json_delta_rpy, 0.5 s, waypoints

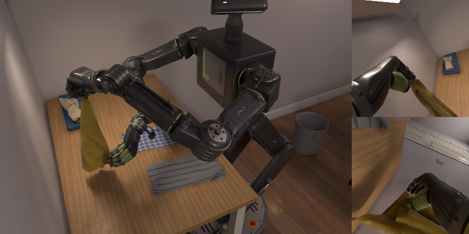R 555 60 920, 94 -1 -34, 1 100 0, 22, tips 15 28 125, 21 64 126, 4 65 125, -12 67 121, -28 68 109. L 585 -7 1183, 25 -46 -85, -42 74 -52, 0, tips 15 -37 123, 21 -48 125, 5 -46 125, -12 -47 122, -28 -49 109. Base. Camera 633 844 1672, -32 -73 -60, -91 42 -4

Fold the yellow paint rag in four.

{"right": {"position": {"x": 0.0, "y": 0.1, "z": -0.1}, "rotation": {"roll": 0.1, "pitch": 0.2, "yaw": -0.2}, "grip": 0.05, "thumb": {"thumb_x": 0.1, "thumb_y": 8.5, "thumb_z": 0.0}, "index": {"index_x": 0.0, "index_y": -11.3, "index_z": 0.1}, "middle": {"middle_x": 0.0, "middle_y": -9.6, "middle_z": 0.0}, "ring": {"ring_x": -0.8, "ring_y": -7.7, "ring_z": 0.0}, "little": {"little_x": 0.5, "little_y": -11.4, "little_z": 0.0}}, "left": {"position": {"x": 0.0, "y": -0.8, "z": 0.0}, "rotation": {"roll": 0.1, "pitch": 0.0, "yaw": 0.0}, "thumb": {"thumb_x": 1.4, "thumb_y": -13.3, "thumb_z": -4.8}, "index": {"index_x": -1.1, "index_y": 7.3, "index_z": -3.5}, "middle": {"middle_x": 0.2, "middle_y": 3.7, "middle_z": -2.3}, "ring": {"ring_x": 0.0, "ring_y": 0.1, "ring_z": 0.0}, "little": {"little_x": 0.1, "little_y": 0.0, "little_z": 0.0}}}
